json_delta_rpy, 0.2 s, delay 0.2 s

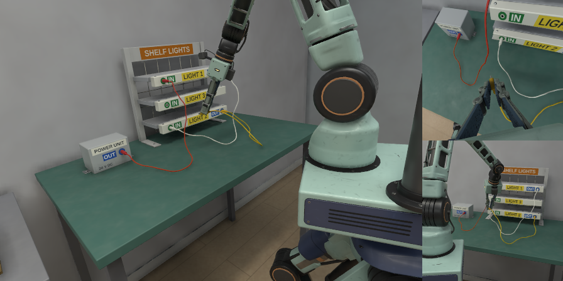R 472 -254 982, 43 7 -90, 15 -99 0, 12. Base. Camera 61 579 1193, 41 -84 -34, -91 -40 -9

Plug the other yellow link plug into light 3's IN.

{"arm": {"position": {"x": 37.3, "y": -23.7, "z": 3.4}, "rotation": {"roll": -0.1, "pitch": -2.0, "yaw": -7.9}, "grip": 0.00}}
